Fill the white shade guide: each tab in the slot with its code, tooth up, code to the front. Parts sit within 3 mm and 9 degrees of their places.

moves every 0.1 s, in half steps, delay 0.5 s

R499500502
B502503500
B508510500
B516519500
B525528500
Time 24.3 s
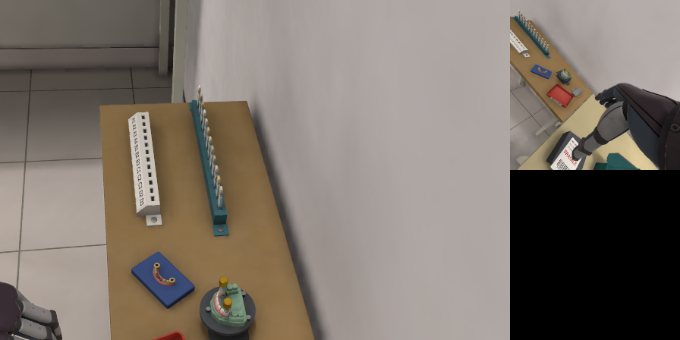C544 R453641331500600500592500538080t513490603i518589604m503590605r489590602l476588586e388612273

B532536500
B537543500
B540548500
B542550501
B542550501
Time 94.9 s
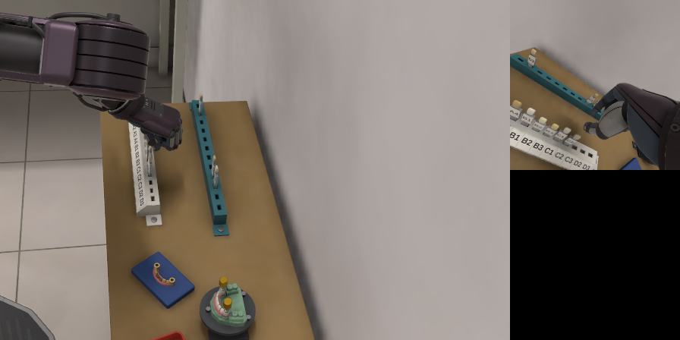C544 R484700467509599505599491508005t513526604i513553605m505536561r491534555l481533548e468617411

R501546498
R497528501
hold
hold
hold
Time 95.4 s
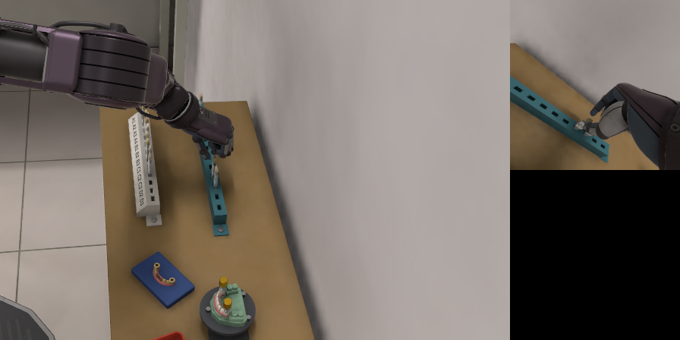C544 R504707469509600501599490514005t513526604i513552605m506536562r491534556l482533549e468621412

hold
Rt500505500i500496500
hold
Ri500496500
Rt500504500i501495500
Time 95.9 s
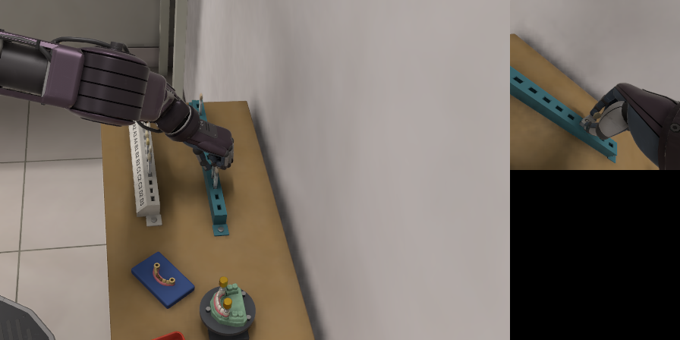C544 R504712468510599502599490514005t513526604i513552605m506536562r491534556l482533550e467627412

Rt500504500
Rt500504500i501495500
Rt500502499i500498499
Rt501506497i501493497m500500499r500500499l501500499
R497492501t501509496i501491496m500500497r500500497l501500498
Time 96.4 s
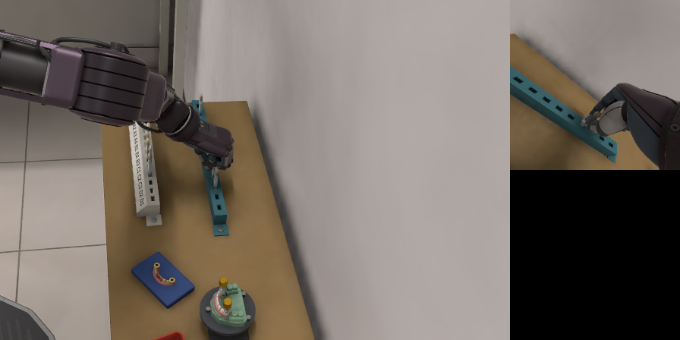C544 R504712468510599502599490514000t513531604i513549605m506536562r491534556l482533550e467627412

R497474501
R493450501m500500497l500500498
R480432496498502499500m500500497r500500498l500500498
R462428491498504499500r500500498
R435440486500506500500m500500497r500500498l501500498
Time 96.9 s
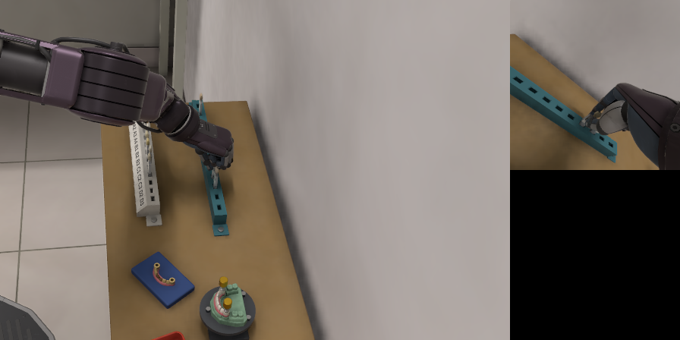C544 R504711468510599502599490514000t513532604i514546605m506536562r491534555l482533549e467627412

R415464480500506500500
R407492476500508500500m500500497r500500498l500500498
R413518477500508500500e499518502
R430538483e500528513
R451548490498502499500m500501499r500501498l500501499e500532522
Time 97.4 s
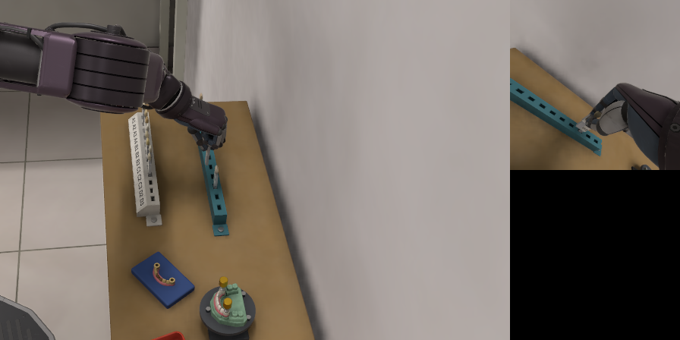C544 R499697467511599501599489512000t513533604i514545605m506536557r491534552l482533546e468619408

R472548497
R487536500
R496522500
R498510499
R497502501
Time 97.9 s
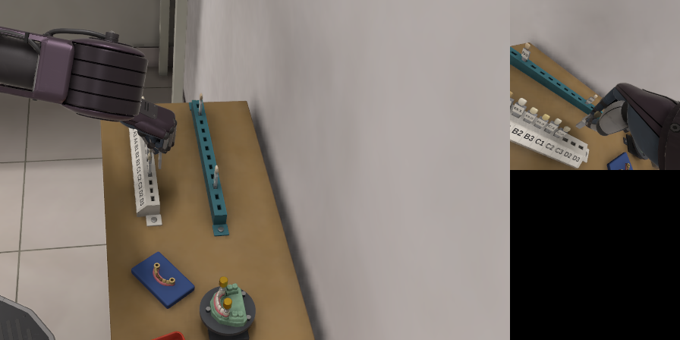C544 R478700462511599501599489507000t513533604i514545605m506536554r492534549l482533544e467620406

hold
hold
hold
R497500501
R497502501503496499500
